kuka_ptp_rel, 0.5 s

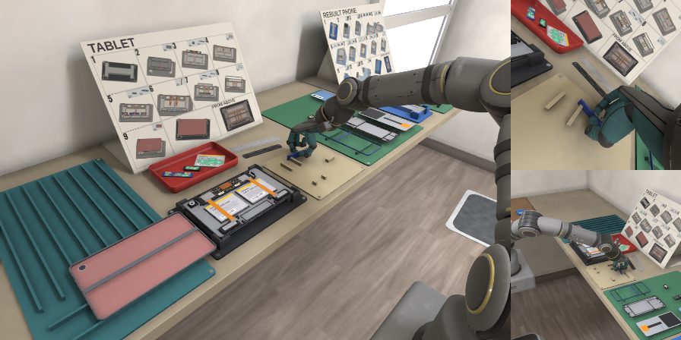R joints 68 53 50 82 -20 33 -23, 549 -238 857, -4 13 -99, 100 -2 -4, 0, tips 15 32 89, 16 45 91, 6 37 54. Torso joints 493. Base. Camera 123 352 1303, 58 -59 -57, -69 -72 4

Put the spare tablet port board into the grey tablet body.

PTP_REL {A1 0.16, A2 -0.79, A3 0.52, A4 -0.74, A5 0.45, A6 1.42, A7 0.01}
GRIP(0.4)
SET_middle({middle_x 0.0, middle_y 1.0, middle_z -1.5})
